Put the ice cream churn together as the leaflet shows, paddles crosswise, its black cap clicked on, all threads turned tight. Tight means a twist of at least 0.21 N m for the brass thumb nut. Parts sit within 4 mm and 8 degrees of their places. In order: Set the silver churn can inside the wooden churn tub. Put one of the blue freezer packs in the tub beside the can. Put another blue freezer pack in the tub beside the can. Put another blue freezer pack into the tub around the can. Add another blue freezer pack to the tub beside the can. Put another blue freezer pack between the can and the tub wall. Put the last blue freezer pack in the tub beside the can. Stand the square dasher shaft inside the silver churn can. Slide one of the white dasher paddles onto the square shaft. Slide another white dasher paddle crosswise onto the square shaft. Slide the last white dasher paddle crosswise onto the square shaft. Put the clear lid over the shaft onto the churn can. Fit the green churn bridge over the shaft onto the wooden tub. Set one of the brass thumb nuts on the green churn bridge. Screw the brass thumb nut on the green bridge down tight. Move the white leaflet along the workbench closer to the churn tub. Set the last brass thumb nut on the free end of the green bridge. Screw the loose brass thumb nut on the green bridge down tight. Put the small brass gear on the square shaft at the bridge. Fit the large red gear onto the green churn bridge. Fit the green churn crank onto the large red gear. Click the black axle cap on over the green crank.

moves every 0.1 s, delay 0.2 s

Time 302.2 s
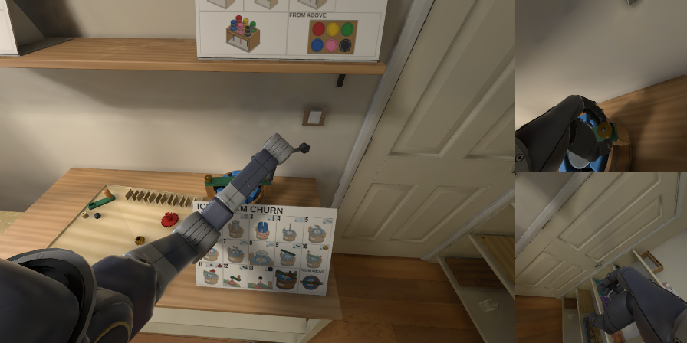C543 R619579280539591516552464577040t515519625i521575626m504574625r488574622l473577610e617584193 L510637389501600499540499408032t515477624i523430625m506430625r490460564l479461557e466610312

L499498498500477501500t501500500i500505500m500504500l500500501
L498498498500499501500i500505500m500504500
L498499499500522500500t501495499i500501499m500501499e479517497
L498500499499539500500t500489498i499503499m500502499r500500498l501499498
L499500498499549500500t500484496i499504498m500503498r500500497
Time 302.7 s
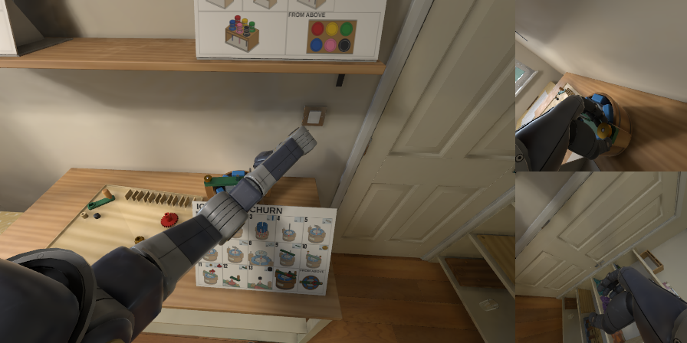C543 R619580280538591516553464577040t515519625i521575626m504574625r488574622l473577610e616584192 L510636389499600500583500444025t515475625i524436626m507435625r490460566l478461560e480599316

L499500499500554499500i499506498l501500497
L499500499500556499500i499508498m500505499r500500497l501500497
L499500499500557500500r500500497e465511494
L499500499500556500500t499488497i499509498m499506498r500500497l500500498
L499500499499553499500r500500497l500500498
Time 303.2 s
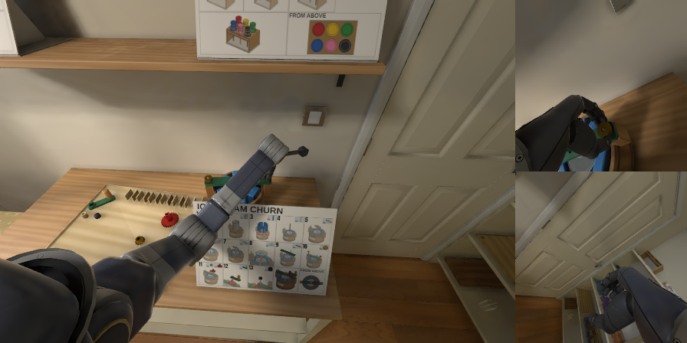C543 R619580280539591516552464577040t515519625i521575626m504574625r488574622l473577610e617584192 L510637389499600499506499400022t515472624i524435625m507435625r490460563l479461556e460614310

L499500499499552499500
L499500499499552499500r500499497l500499498
L499500499499551499500
L499499498499548499500
L499499498499544499500m500504499r499499499l500499499
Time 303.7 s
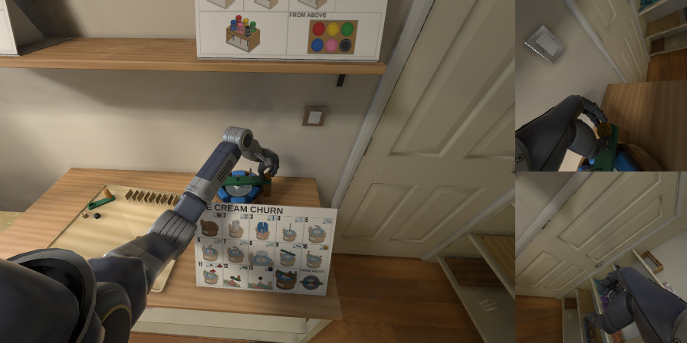C543 R619579280539591516552464577040t515519625i521575626m504574625r488574622l473577610e617584192 L510637389498600500418499443021t514472624i524435626m506436625r491460558l479460553e450609314

L499499498499530499500
L499499498500513499500
Lt501490498i499506498m501503499r500499499l500499499
Lt501491498
Lt501492498i499505499
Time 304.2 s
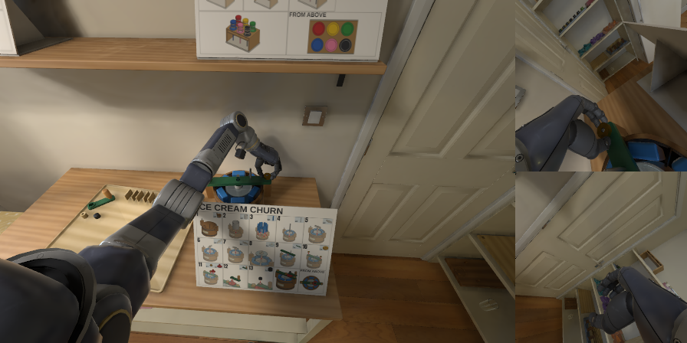C543 R619579280539591516552464577040t515519625i521575626m504574625r488574622l473577610e617584192 L510637389500600500400500504021t514472624i524436625m506436625r490458557l478459552e455595323

Lt501496499i500502499m500501499
L499499498500499500500t500500499i500499500m499500500r500501501l500501501
L499499499500487500500t500501500i500498500m499498500
L499499499500470500500t500502500i500497500m500497500
L499499498500460500500t500503500i500496500m500496500
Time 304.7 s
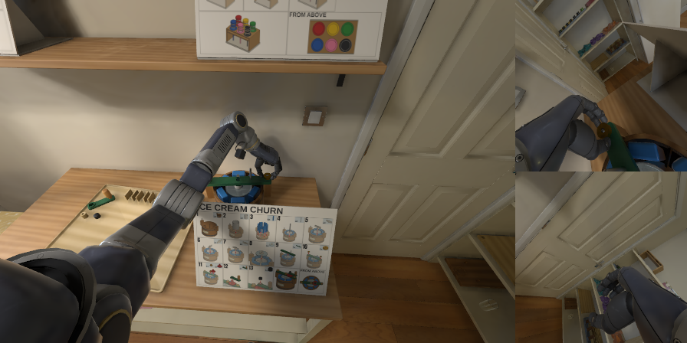C543 R619579280539591516552464577040t515519625i521575626m504574625r488574622l473577610e617584192 L510637389500600500400500501024t513474624i524435625m506435625r490458556l478458551e455595323

L499499498500454500500t501503500i500496500
L499499500500450500500t501502500i500497500m500498500r500501502l501500501
L500500500501449500500m500499500l501501502
L500500499501448500500r500501503l501502503
L500499499500447500500t501500500m500499500l501502503e518503497
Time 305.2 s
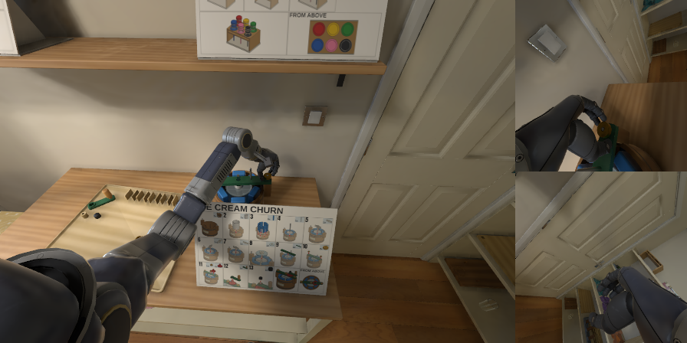C543 R619579280539591516552464577040t515519625i521575626m504574625r488574622l473577610e617584192 L510637389500600499432499427032t514478624i524430625m506430625r490459558l478459552e450611313

L499499500500445501500r500499504l501502503
L499500500500443501500r500500504l500500502
L499500500500443501500i500501500r500500504l500500504
L499499499500445501500t500495500i500505500m500504500r500500503
L499498499500449501500
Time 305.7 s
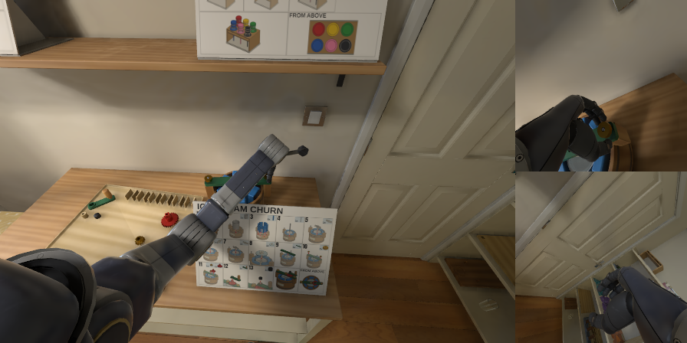C543 R619580280539591516552464577040t515519625i521575626m504574625r488574622l473577610e617584192 L510637389501600499529499404033t515478624i524429625m506429625r490460563l479461557e461613311

L499499498500458501500i500505500m500504500
L499499498500477501500t501501500i500505500m500504500
L498499498499499501500i500505500m500504500
L498500499499522500500i500499500m500504500e479516498
L498500499499539499500t500495499i500502499m500501499
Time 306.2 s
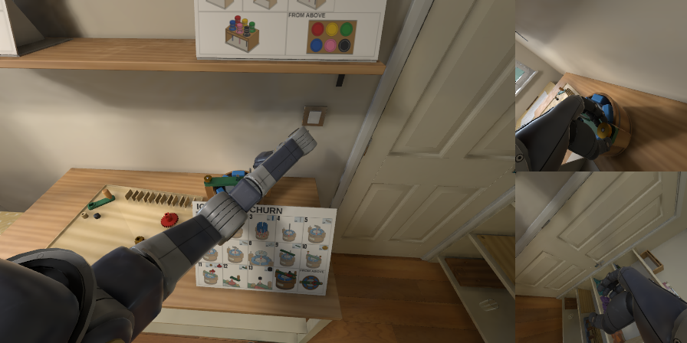C543 R619580280538591516553464577040t515519625i521575626m504574625r488574622l473577610e616584192 L510637389499600500584501445025t515475624i524435626m506434625r490460566l479461560e480598316

L499500498499549500500t500490498i499504498m500502498r500500498l500499498
L500499498500554500500t501487497i499507498m500503498r500500497l501500497
L500499498500556499500t501490498l501500497
L500500499500557499500i499509498m500504499r500500497l501500497e465511493
L500499498500555499500t501490498m500505499r500500497
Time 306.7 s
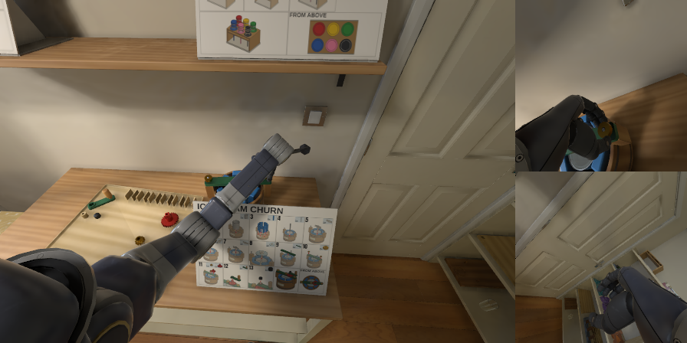C543 R619579280539591516552464577040t515519625i521575626m504574625r488574622l473577610e617584192 L510637389499600499516499401022t515472624i524435625m506436624r490460563l479461557e464611312

L500499498500553499500l500500498
L500500498500552500500m500505498r500500497l500500498
L500500497499552500500l500500498
L500500497499551499500
L499500497499548499500r499499498l500499498
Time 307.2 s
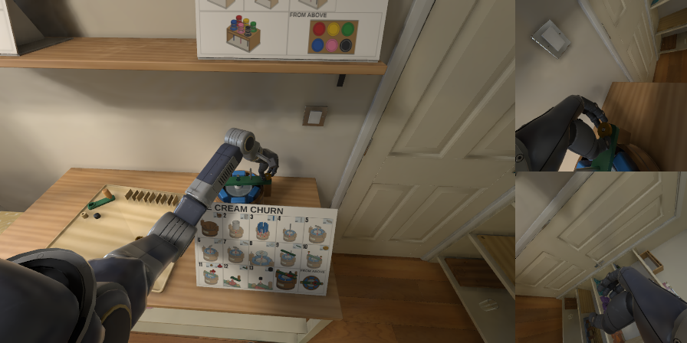C543 R619579280539591516552464577040t515519625i521575626m504574625r488574622l473577610e617584192 L510637389498600501423499436021t514472624i524435626m506436625r491460559l479461554e450612312

L499499497499544500500t502491498i499508498m500504499l500499499
L499499497499530500500t501496499i499503499m500502499r500500499
L499499497499512499500t500501500i500499500m500499500r501501501l500501501
L499499497499490500500t500501500i500498500m500498500
L498499498500471500500t500502500i500497500m500497500r500500501
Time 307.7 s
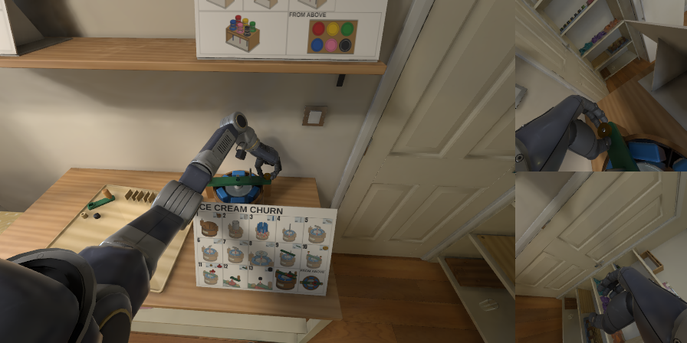C543 R619580280539591516552464577040t515519625i521575626m504574625r488574622l473577610e616584192 L510637389500600500400500503022t514473624i524435626m506437624r490459557l479460552e454596323

L498500498500460500500t500503500i500496500m500496500
L499500498500454500500
L499500499500450500500t500501500i500498500m500498500
L500499500500448500500
L500499500500448500500e510509492
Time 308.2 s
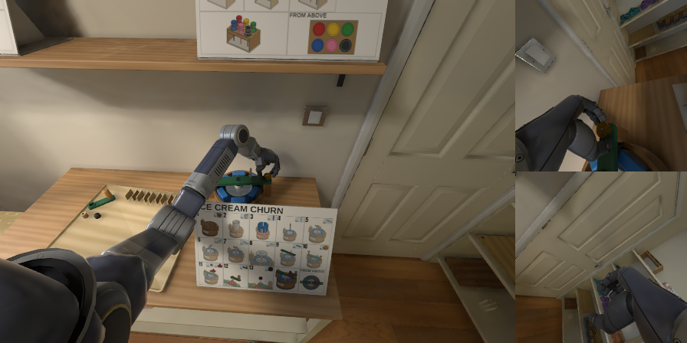C543 R619579280539591516552464577040t515519625i521575626m504574625r488574622l473577610e617584192 L510637389499600500418499442031t514477624i524431626m506431625r491460559l478461553e450609315

L500499499500447501500t501500500i500498500m500499500r500500502l501500502
L499500499500445501500i500499500r500500504
L499500500500443501500r500501503l500500504
L499499500500443501500t501499500i500502499r499500506
L499499499500445501500t501495500i500506499m500504500l500500504
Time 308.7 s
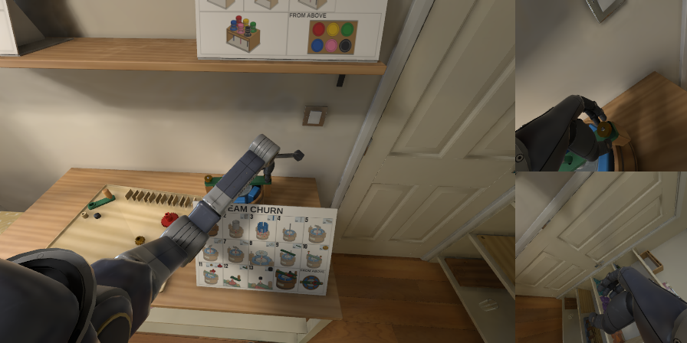C543 R619579280539591516552464577040t515519625i521575626m504574625r488574622l473577610e617584192 L510637389500600499507499400032t514477624i524429626m506430625r491460561l479461555e457614310

L499499498500449501500i500505500
L499499498500457501500t500496500m500504500
L499498498500476501500t500501500i500504500m500504500
L498499498500499500500i500505500m500504501
L498499499500523500500t501497500i500501500m501500500e478517498
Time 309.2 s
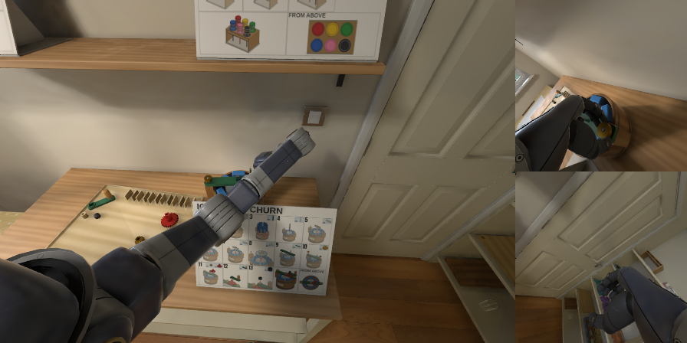C543 R619580280539591516553464577040t515519625i521575626m504574625r488574622l473577610e616584192 L510637389500600500583500444025t514474624i524434625m506434625r490460566l479461559e478600316

L498500499499539500500t501491499i499503499m500501499r500500498l500500499
L499500498499548500500t501487497i499505498m500503498r500500497l501500497
L500500499500554500500t501487497i499507498m500505498
L500500499500557499500t500487497i499510498m500506498r500500497l501499497
L500500499500557499500t500488497r500500497e465511493
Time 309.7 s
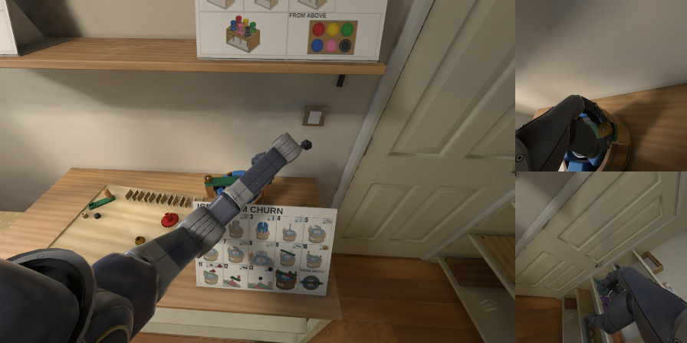C543 R619580280539591516552464577040t515519625i521575626m504574625r488574622l473577610e617584192 L510637389499600499537500407022t516472624i524434626m506435625r490460564l479461557e467608313

L500500499500555500500r500500497l500500498
L499500498500553500500t502488497r500500497l500500498
L499500498499552499500
L499500498499552499500r500499497l500499498
L499500498499551500500
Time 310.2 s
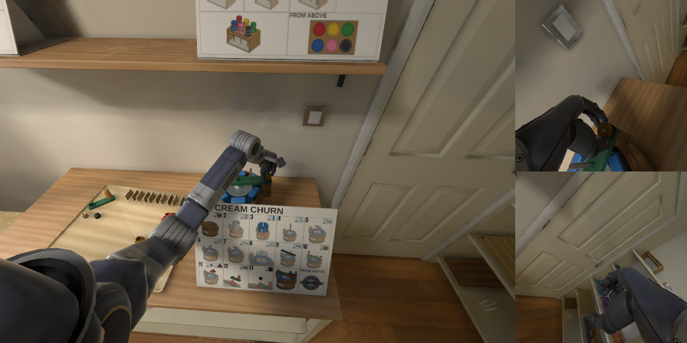C543 R619580280539591516552464577040t515519625i521575626m504574625r488574622l473577610e617584192 L510637389499600500438499422021t514472624i524435626m506436625r490460560l479460554e451613311

L499500497500548500500
L499500497499544499500r500499498l500499499
L500499497499530499500
L500499497500513500500
L499499497i499508497r500499499l500499499
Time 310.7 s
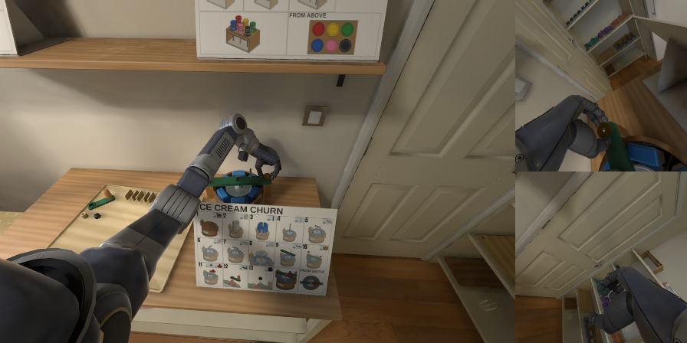C543 R619580280539591516552464577040t515519625i521575626m504574625r488574622l473577610e617584192 L510637389500600500400500498021t514472624i524435626m506436625r490459557l478459552e453598322

hold
Lt503488497i499507498m500504499
Lt501495499i499503500m500502500
Lt500501500i500500501m500499500r500501500l500501501
L499500498500486500500t500502500i500498500m500498500
L499500498500468501500t500503500i500497500m500497500
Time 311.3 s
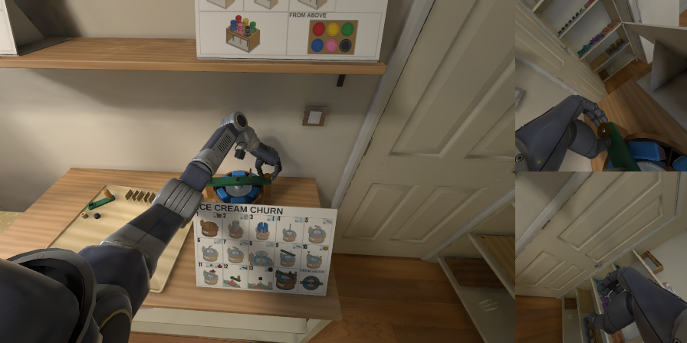C543 R619580280539591516552464577040t515519625i521575626m504574625r488574622l473577610e617584192 L510637389500600500400500505022t514473625i524435626m506436625r490458556l478458551e455595323

L499500497500458500500t501503500i500496500m500496500
L499499498500453500500t501504500i500494500m500495500r500500503l501501502e497533475
L499499500500450500500t501502500i500496499m500497500r500501504l501502503
L499499500500448500500t501500500i500498499r500501507l501501505
L500500500500448500500
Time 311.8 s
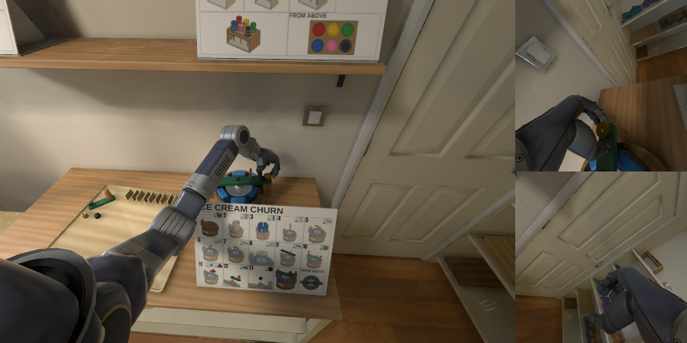C543 R619580280539591516552464577040t515519625i521575626m504574625r488574622l473577610e617584192 L510637388499600499420499440033t514478625i524429626m506430625r490459558l478459553e450609314

L499500500501447501500r500501503l500500504
L499499499501445501500i500501500r500500502l500501503
L499499499500443501500r500500502l500500502
L499499500500443501500t500497500m500502500r500499502l501500501
L499499500500446501500t500494500i500505500m500505500
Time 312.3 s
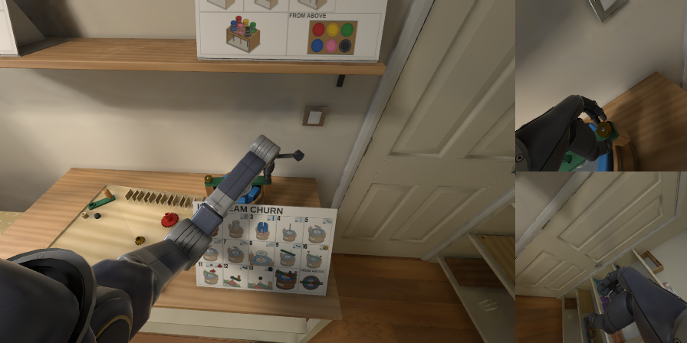C543 R619580280539591516552464577040t515519625i521575626m504574625r488574622l473577610e617584192 L510637389501600499509499400033t515477625i524429625m506429625r490460564l478461559e459615309

L499499499500449501500t500494500m500505500
L499499498500459502500t500495500i499505500m500505500
L499498498500479501500t501500500i499505500m500505500
L498499499500501500500i500505500m500500499
L498499499499525500500t502494498i500502499m500502498e477519497
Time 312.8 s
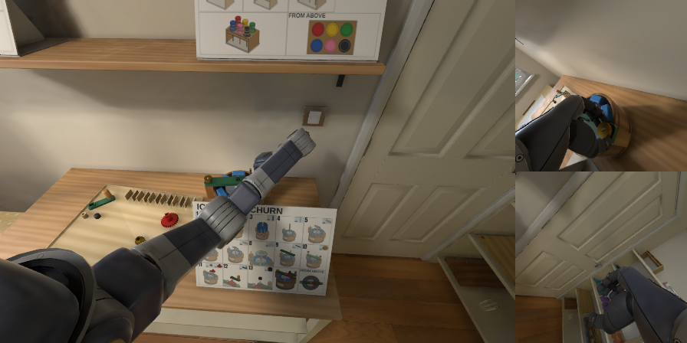C543 R619580280539591516553464577040t515519625i521575626m504574625r488574622l473577610e616584192 L510637389500600500583500444024t513473625i524434626m506435626r490460566l479461559e480600315

L499499499499541500500t502487497i499503499m500503498r500500498l500500498
L499500498500549500500t500487497m500504499r500500497
L499500499500554499500i499505498m500504499l500500497
L499500499500556499500t499489497i499506498m500505499r500500497
L500500499500556500500t500488497i499507498m500506498r500500497l501500498e467509494
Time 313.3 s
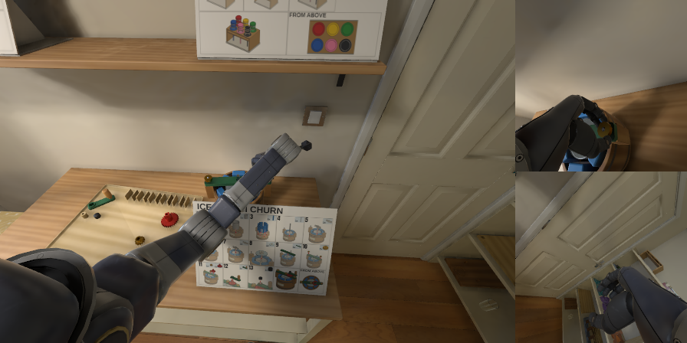C543 R619579280539591516552464577040t515519625i521575626m504574625r488574622l473577610e617584192 L510637389499600499534500406022t515471624i524434626m506435625r491460564l479461558e468610312

L500500499500556500500i499508498l501499498
L500500498499555499500r499500497l500499498
L499500498499554499500l500500498
L500500498500555499500r500499497l500500498
L500499498500552499500
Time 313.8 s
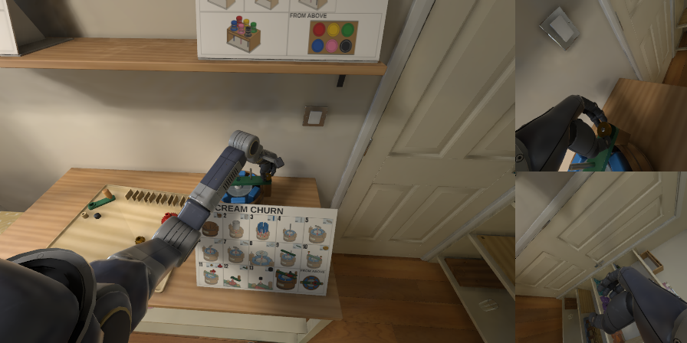C543 R619580280539591516552464577040t515519625i521575626m504574625r488574622l473577610e617584192 L510637389499600499435499424021t514471624i523434625m506435625r490460560l479460554e452614310

L500499498499547499500i500507498r500499498l500499498
L500499497500542499500t500490498i500505499m500505499
L500499497500526499500t500497500i500501500m500502500r500500501l500500501
L500499497500506500500t501500500i499499500m500499500
L499499497500483501500t501501500i499497500m500497500
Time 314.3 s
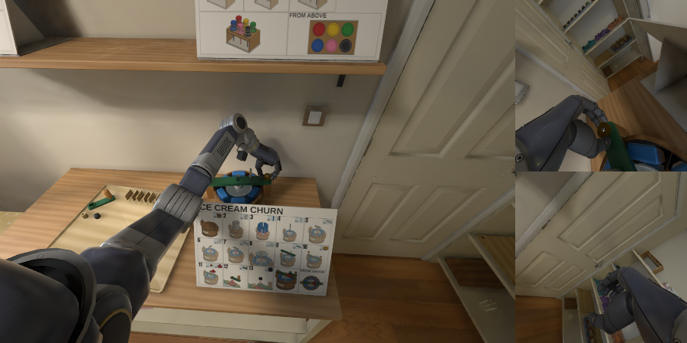C543 R619580280539591516552464577040t515519625i521575626m504574625r488574622l473577610e617584192 L510637389500600500400500502022t513472625i524435625m506436625r490459557l478459552e455598322

L498500498500466501500t501502499i500496500m500496500
L498500499501457500500t501503499i500495500m500496500
L499500499501452500500i500497500m500497500
L499499499501449500500i500499500
L499499500501448500500
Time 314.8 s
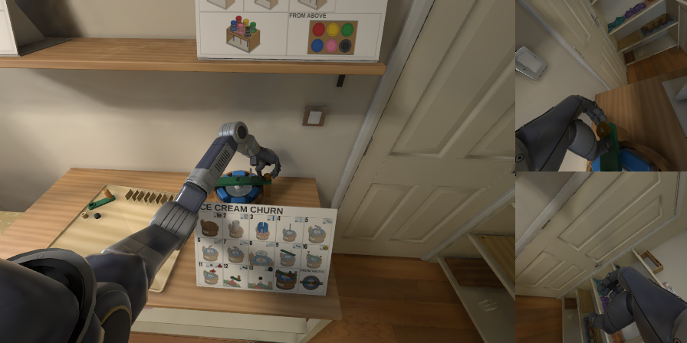C543 R619580280539591516552464577040t515519625i521575626m504574625r488574622l473577610e617584192 L510637388499600499411499454031t514476624i523430625m506431625r490459558l478460553e451607316

L500499500501448500500r500501501l500501501
L500499500500446500500t501500500r500500503l500500502e520502499
L499499499500444501500r500500504l500500502
L498499500501443501500m500499500r500500503l500500502
L499498500501443501500t501498500i500503500m500503500r500500505l501501505
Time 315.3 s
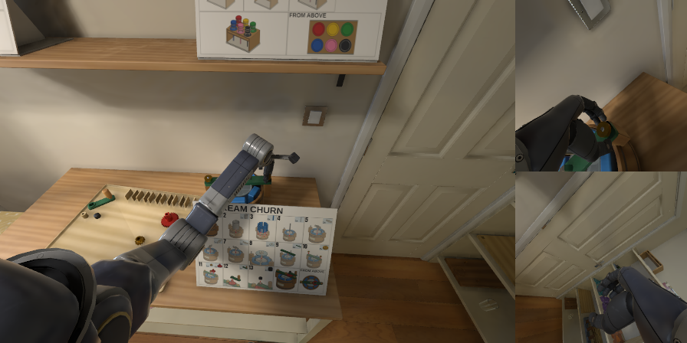C543 R619579280539591516552464577040t515519625i521575626m504574625r488574622l473577610e617584193 L510637389500600499492499400032t514477624i523430625m506430625r491459560l478460555e456615309

L499499499500447501500t500496500i500505500m500505500
L499499499500450501500
L499498498500463501500t500497500i500505500m500505500
L499498498500483501500t501502500i500505500m500505500
L498499498500506501500t501499500i500501500m500501500
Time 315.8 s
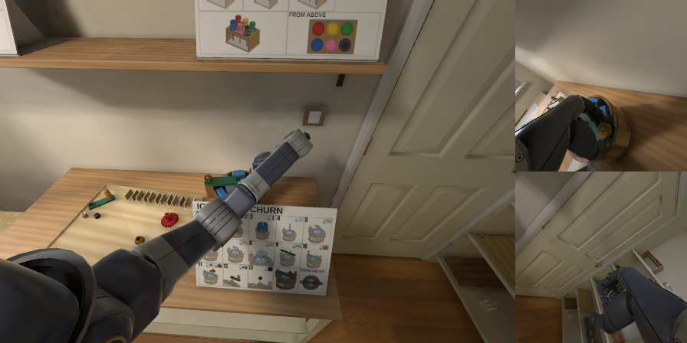C543 R619579280539591516552464577040t515519625i521575626m504574625r488574622l473577610e617584192 L510637389500600500579500439025t514475624i523434625m506434625r491459566l479461560e477603315

L498499498500529500500t501493499i499502499m500502499r500500499l500500499e474522495
L499500498500543499500t501488498i499505498m500504498r499500497l500500497
L499500499500550499500t501488497i499506498m500505497
L499500499499555500500t500489498i499509498m500506498r500500497l501500497
L500500499500557500500r500500497e463516491
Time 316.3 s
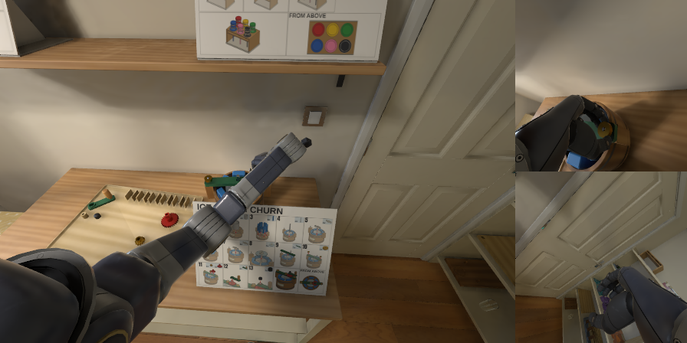C543 R619580280539591516552464577040t515519625i521575626m504574625r488574622l473577610e617584192 L510637389500600500550500413022t516472624i523434626m506436625r490459564l479461558e471607313

L500500499500557500500l501499498
L500500498500555499500t501489497r500500497l500500498
L500500497499553499500l500500498
L500500497499552499500
L500500497499552499500m499507497r500499497l500499498
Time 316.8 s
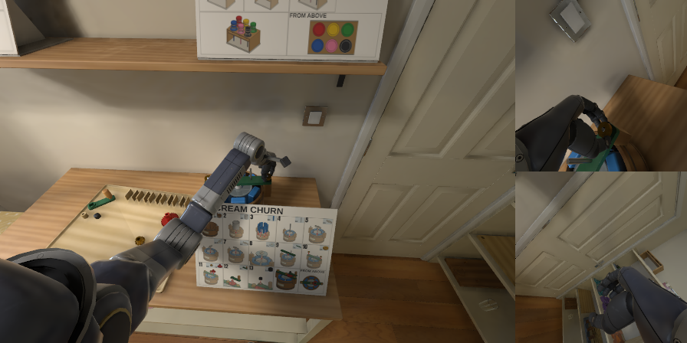C543 R619580280539591516552464577040t515519625i521575626m504574625r488574622l473577610e617584192 L510637389499600500449499414021t515472624i523435626m506436625r490460560l479460554e453615309

L500500497499550499500
L500500497499546500500
L500499496499541500500m500506498r500499499l500499499
L499499496499526499500
L499499496
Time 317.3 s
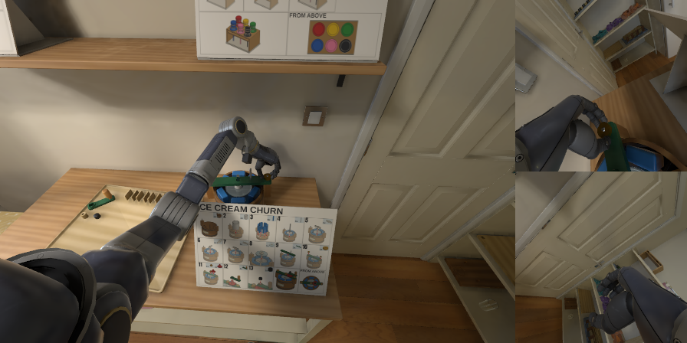C543 R619580280539591516552464577040t515519625i521575626m504574625r488574622l473577610e617584192 L510637389499600501401499489021t514472624i523435626m506437625r490459557l479459552e452602319

Lm500505499r499499499
hold
Lt502491498i500506499m500504499
Lt501497499i500502499m500501499r501500500
L499499497499497501500t500501500i500499500m500499499
L499499497499482501500t500502500i499498500m500498500
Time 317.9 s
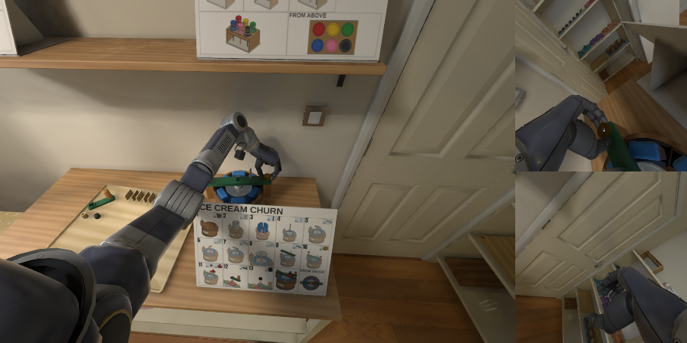C543 R619580280539591516552464577040t515519625i521575626m504574625r488574622l473577610e616584192 L510637389500600501400500505021t514473624i523436626m506437626r490457556l478459551e455596323

L498499497499466500500t501503500i500496500m500497500
L498500498500458500500t501504500i500495500m500496500
L499500499500453500500t501503500i500495500m500495500r499502504l500501501
L499500499500449500500t501501500m501496500r499501504l500502505
L500499500500448500500i500499500r500501507l500501504
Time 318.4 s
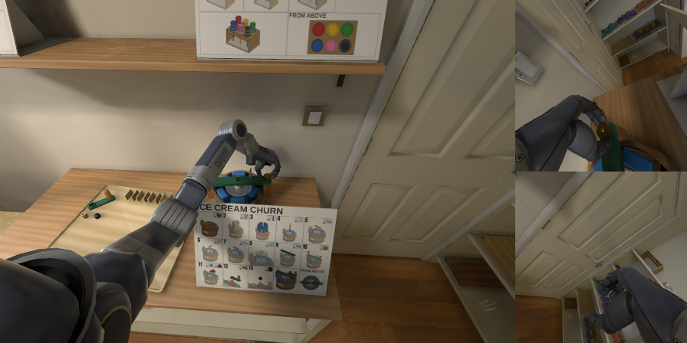C543 R619580280539591516552464577040t515519625i521575626m504574625r488574622l473577610e617584192 L510637388499600500407499462030t514477624i523431626m506432626r491458556l478459551e451607316

L500499499500448500500l500501503e512508493
L500500499500446501500m500501500r500501505l500500502
L499499500500444501500r500500502
L499499500500443501500r500500502l501500502
L499499499500444501500t500497500i500505500m500504500l501501503
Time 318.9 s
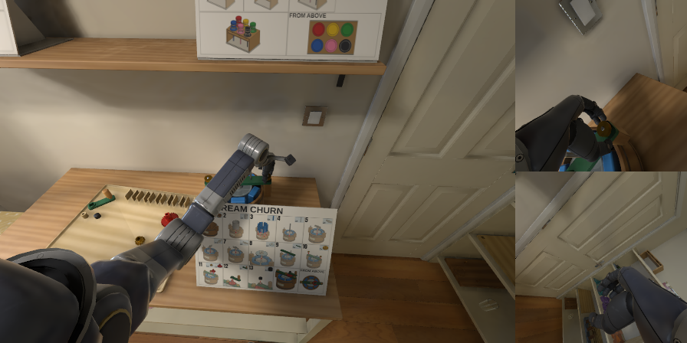C543 R619580280539591516552464577040t515519625i521575626m504574625r488574622l473577610e617584192 L510638388500600499481499402034t515478624i523429626m507428626r490460564l478461556e455615309

L499499499500447501500t500496500i500506500m500506500
L499499499500450501500t500496500i500507499
L499499497500462501500t500496500i500507499m500506499
L499498497500483501500t500501500i500506500m500506500
L498499498499507501500t501498499i500501499m500502499
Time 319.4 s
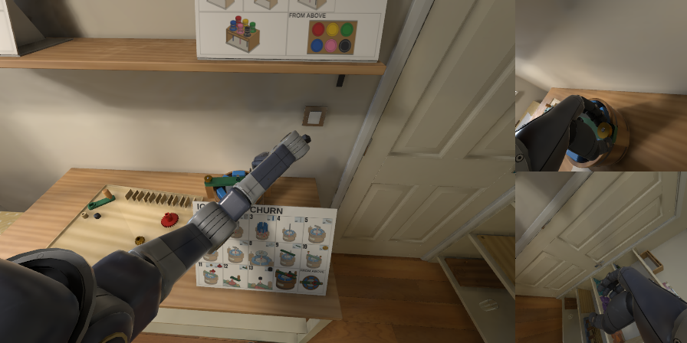C543 R619580280539591516552464577040t515519625i521575626m504574625r488574622l473577610e616584192 L510638389501600500575499433025t515475624i523434626m506434626r490460566l479461560e476603315

L499499498499529500500t501492498i499503498m500503498r500500498l500499498e475521496
L499499498499542499500t501486497i499505498m500504497r500500497l501500497
L499500499500550499500t501490498l501500497
L500500499500555500500t500494499m500503499r500500497l501500497
L500500498500557500500t500494499r499500497e463516491
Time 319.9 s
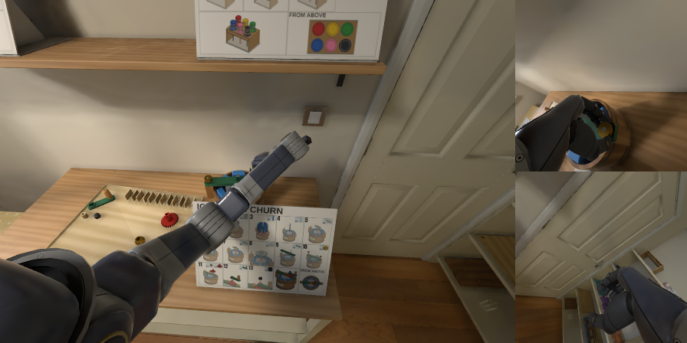C543 R619579280539591516552464577040t515519625i521575626m504574625r488574622l473577610e617584192 L510637388500600499558499418022t515472624i524435625m506437625r491460565l479461558e471607313

L501500498500557500500t500493498i499508498m500504499l500500498
L501500498500555499500t500491498m500505498r500500497l500500498
L500500497499553499500i499509498l500500498
L500500497499552499500t502491498r500499497l500499498
L500500497499552499500m499506498
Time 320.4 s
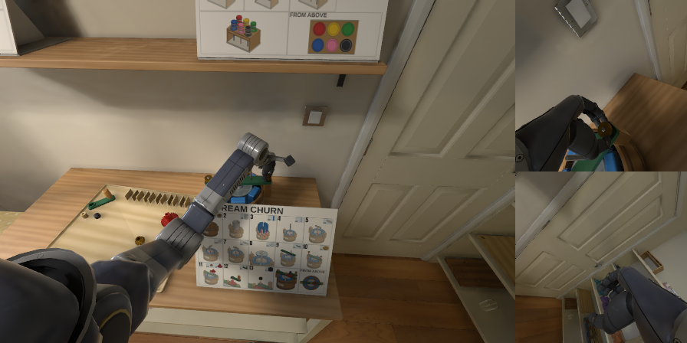C543 R619579280539591516552464577040t515519625i521575626m504574625r488574622l473577610e617584192 L510637389499600500457499410021t514472624i524435626m507436625r490460560l479461554e453614309

L500500496499550499500r500499498l500499499
L500500496499546500500
L500499496499541500500
L499499496499526499500t503490498r499499499l500499499
L499499496
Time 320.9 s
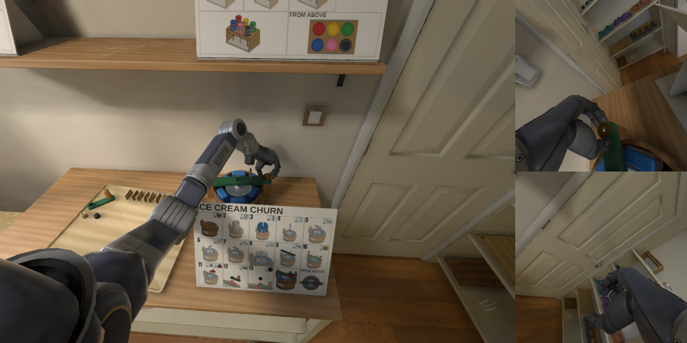C543 R619579280539591516552464577040t515519625i521575626m504574625r488574622l473577610e617584192 L510637389499600501402499482021t514472624i524435626m506437625r490459557l479460552e452602319

hold
hold
Lt501494499i499504499m500502499
L499499496499497501500t500501500i500501500m500501500
L499499496499482501500t500502500i500499500m500499500
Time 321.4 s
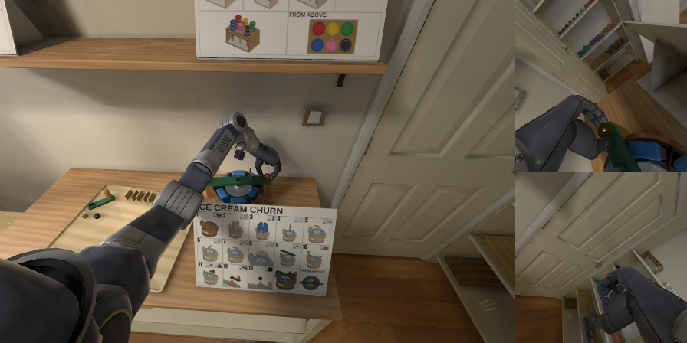C543 R619579280539591516552464577040t515519625i521575626m504574625r488574622l473577610e617584192 L510637389500600501400500505021t514473624i524436626m506437625r490458556l478459551e455596323

L498500497499466500500t501503500i500497500m500497500
L498500497499457500500t501503500i500496500m500496500
L499500498499453500500i500496500m500497500
L499500499500450500500t500501500m500499499e497521482
L499500500500448500500
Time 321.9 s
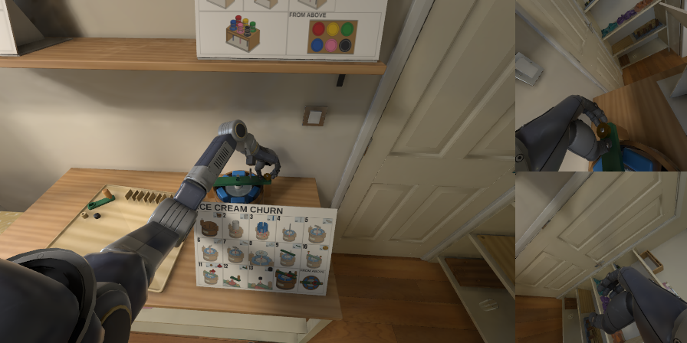C543 R619579280539591516552464577040t515519625i521575626m504574625r488574622l473577610e617584192 L510637388499600500408499462029t514476624i524433626m506432626r490458556l478459551e450607316

L499499500500448500500
L500499499500446501500
L500499499500444501500
L499499499500443501500
L499499499500443501500t501496500i500505500m501502501r500502510l501502509
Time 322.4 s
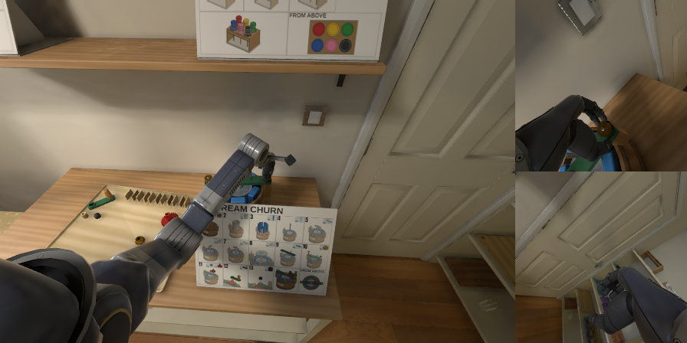C543 R619579280539591516552464577040t515519625i521575626m504574625r488574622l473577610e617584192 L510637388500600499481499402032t514478624i524430626m506431625r490458556l478459551e455615309

L499499499500446501500t501494500i500506500m501504501
L499499499500450501500i500507499
L499499498500463501500t500496500i500500499m500506500
L499499497500483501500t501500500m500506500
L498499498499506500500t501496499i499504499m500502498e493503501
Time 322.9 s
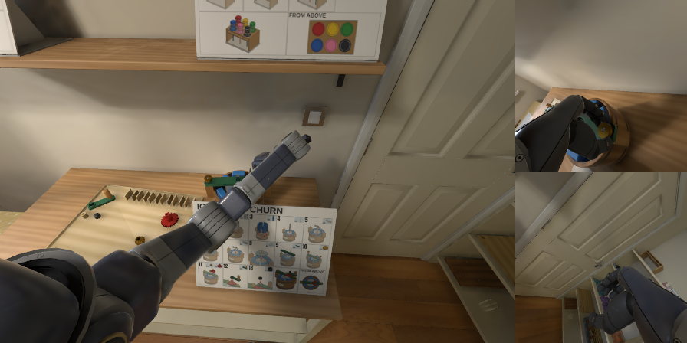C543 R619580280539591516552464577040t515519625i521575626m504574625r488574622l473577610e617584192 L510637389500600500575500434024t514474624i524435626m507435626r490460566l479461560e476603315

L498500499499529499500t501491498i499507499m499504497r500500498l500500498
L499500499500543500500t501490497r500500497
L499499498500550500500l501500497
L500500498499554500500t500490498i499507499m500504499r500500497e459522489
L500500498500557500500t500492498r500500497l501499497
